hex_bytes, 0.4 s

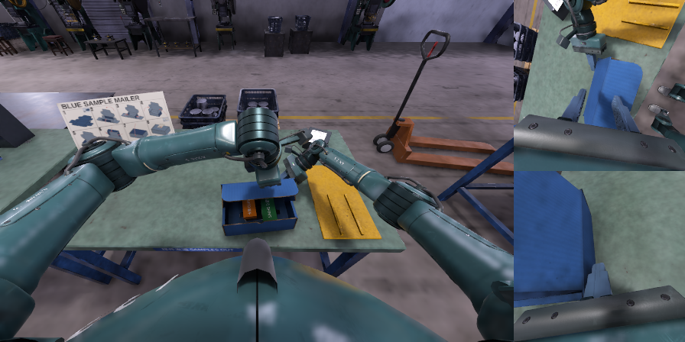R 76 529 444, -71 69 -15, -17 5 98, 0. L 34 332 315, 16 88 44, 14 42 -90, 48. Base. Head 0 46. Camera 586, 0 72 70, 100 0 0

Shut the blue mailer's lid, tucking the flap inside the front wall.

800800800800800800FF37DDA8AAB58017EA7FD910800800800800800
